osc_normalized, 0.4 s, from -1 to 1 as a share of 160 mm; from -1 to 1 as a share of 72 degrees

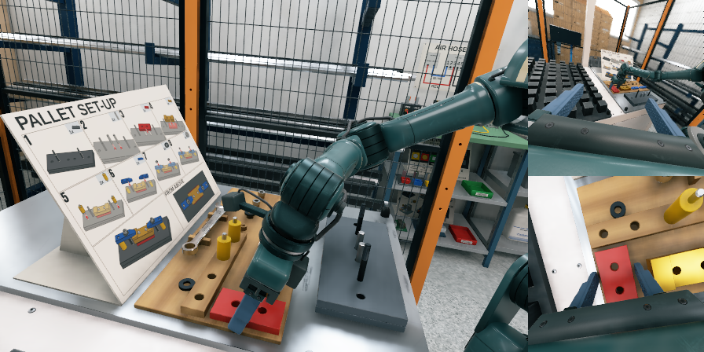R 572 -260 23, 25 -23 -94, -66 -75 0, 63. L 439 278 287, 31 -95 -7, -95 -31 3, 110. Base. Camera 751 78 376, -46 -81 -37, -88 46 8

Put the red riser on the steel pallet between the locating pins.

[0.001, 0.002, 0.022, 0.000, 0.000, 0.000, 0.17, 0.000, 0.000, 0.000, 0.000, 0.000, 0.000, -1.00, 0.000, 0.000, 0.000]
